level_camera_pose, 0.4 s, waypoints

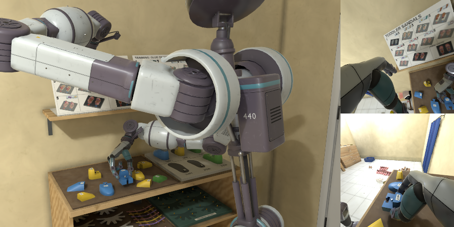R -224 628 1463, 29 83 -47, -86 0 -52, 25, tips 21 25 153, 23 88 155, 9 54 86. L -349 168 1350, 0 100 0, 77 0 -64, 119, tips 22 14 152, 30 -130 154, 6 -130 154. Camera 688, 0 22 98, 100 0 0
R444657616529583453414500448025t500500500i500500500m500500500 L413542587500600500577500436119t500500500i500500500m500500500

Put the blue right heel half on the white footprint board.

R451645609508583445401500487011t502526494i504475493m500500494
